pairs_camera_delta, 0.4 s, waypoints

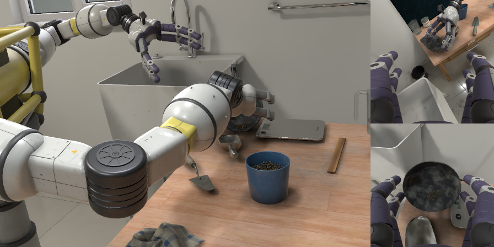R 199 -52 1470, 26 14 96, 96 0 -27, 189, tips 30 -107 235, 29 107 234, -29 107 235, -29 -108 234. L -36 -266 1626, 73 59 -35, -69 62 -37, 202, tips 29 117 235, 29 -117 235, -29 -117 235, -29 117 234. Camera 583, -10 -93 -36

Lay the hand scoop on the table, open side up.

R: position x=+0 y=+0 z=+0 rotation rx=+0.0 ry=-0.4 rz=-0.2 grip=-28 thumb thumb_x=+0 thumb_y=+13 thumb_z=+0 index index_x=+0 index_y=-16 index_z=+0 middle middle_x=+0 middle_y=-16 middle_z=+0 ring ring_x=+0 ring_y=+16 ring_z=+0 | L: position x=+0 y=+0 z=+0 index index_x=+0 index_y=+0 index_z=+0 middle middle_x=+0 middle_y=+0 middle_z=+0
